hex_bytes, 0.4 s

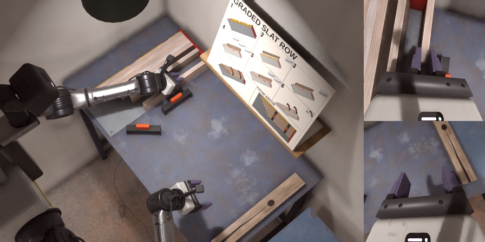R 16 1654 498, 72 62 31, 40 0 -92, 72. L -69 1732 988, 60 64 48, 62 -1 -78, 16. Camera 1800, -3 91 42, 100 3 0

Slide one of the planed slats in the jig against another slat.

8008008008008008003AB88E61F7D7800800800EBB
